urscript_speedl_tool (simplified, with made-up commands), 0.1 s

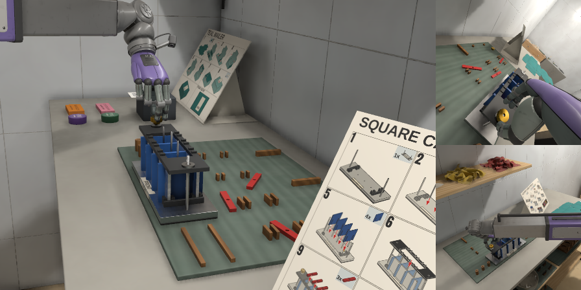R -126 282 1064, 0 100 0, 43 0 -90, 36, tips 15 22 122, 24 72 123, 6 73 123, -9 32 76, -18 31 69. Base. Camera 1229, 1 32 95, 100 -4 0

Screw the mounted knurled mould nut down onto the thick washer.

speedl(in_tool([-0.001, -0.004, -0.014, 0.00, 0.00, 0.00]), a=5)
rq_move(157)
set_thumb([0.000, 0.000, 0.000])
set_index([0.000, 0.000, 0.000])
set_middle([0.000, 0.000, 0.000])
set_ring([-0.001, -0.001, 0.011])
set_little([0.004, 0.007, 0.010])
set_base([0.000, 0.000, 0.00])
